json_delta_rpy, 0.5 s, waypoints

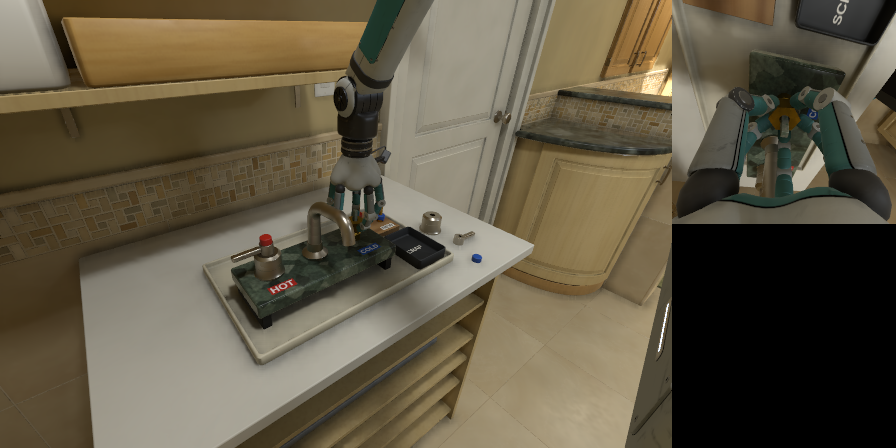R 613 -119 115, 0 0 -100, -62 79 0, 29, tips 0 -23 146, 24 -7 146, 14 18 146, -12 17 146, -20 -7 146. Base. Camera 205 346 469, 61 -61 -51, -71 -71 0

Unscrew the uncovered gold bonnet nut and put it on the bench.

{"arm": {"position": {"x": -0.6, "y": -0.6, "z": 3.3}, "rotation": {"roll": 0.0, "pitch": 0.1, "yaw": 26.4}, "grip": 0.09, "thumb": {"thumb_x": 0.0, "thumb_y": 19.9, "thumb_z": -11.9}, "index": {"index_x": -30.1, "index_y": 6.4, "index_z": -18.1}, "middle": {"middle_x": -14.8, "middle_y": -24.4, "middle_z": -18.0}, "ring": {"ring_x": 18.3, "ring_y": -22.2, "ring_z": -17.9}, "little": {"little_x": 25.5, "little_y": 8.6, "little_z": -16.5}}}
